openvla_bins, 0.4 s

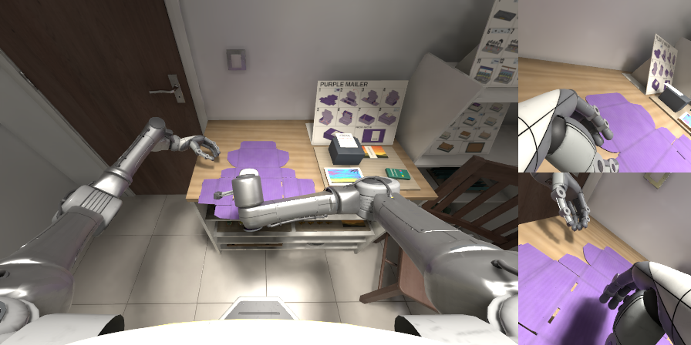R -47 70 714, 0 56 83, 0 -83 56, 62, tips 12 12 134, 25 90 135, 7 90 135, -11 90 131. L -196 -75 808, 77 63 13, -40 62 -67, 25, tips 15 -31 134, 25 -73 135, 6 -74 135, -11 -74 131. Base. Head 0 50. Camera 1471, 0 -64 -77

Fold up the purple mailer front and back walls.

121 141 140 129 128 128 158 128 127 128 128 129 128 128 129 128 128 129 128 130 123 131 124 146 118 66 127 135 130 128 126 129 128 128 128 128 128 128 128 128 128 128 128
